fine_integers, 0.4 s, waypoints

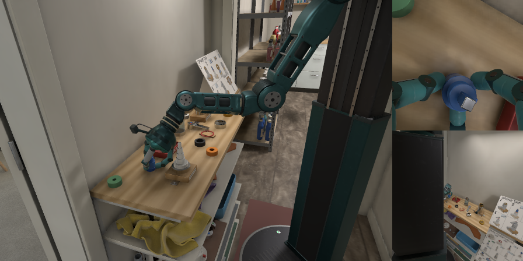R 592 -188 926, 32 -33 -89, -76 -65 -3, 32, tips 0 -24 152, 21 12 152, -21 12 152. Base. Camera 756 523 1381, -39 -82 -43, -90 44 -3
59200,-18840,92645,26310,-12255,6537,3207,0,-2398,15219,2144,1238,15167,-2101,1213,15205,0,0,0

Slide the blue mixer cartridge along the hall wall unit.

59207,-18865,92648,26367,-12273,6396,3063,0,-2506,15224,2245,1239,15169,-2207,1217,15206,4,1,-2
